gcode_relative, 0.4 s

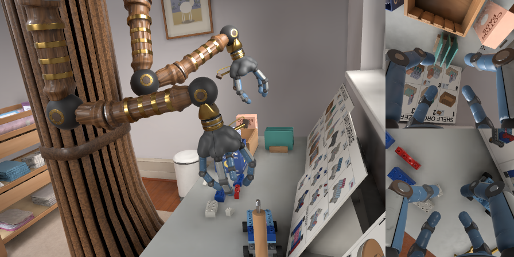R 523 -114 117, 18 7 -98, 16 -99 -4, 61, tips 0 -40 179, 40 0 179, 0 40 179, -41 0 179. L 499 419 266, 28 14 -95, -88 42 -20, 80, tips 0 50 179, 50 0 179, 0 -50 179, -50 0 179. Camera 752 -835 526, -40 87 -29, 92 38 -13

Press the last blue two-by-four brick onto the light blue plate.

T1 G91 G1 X-50.6 Y70.8 Z-15.3 A1.4 B12.6 C-1.4 S61.2
T2 G91 G1 X0.4 Y-0.1 Z-0.1 A0.0 B0.0 C0.0 S79.7
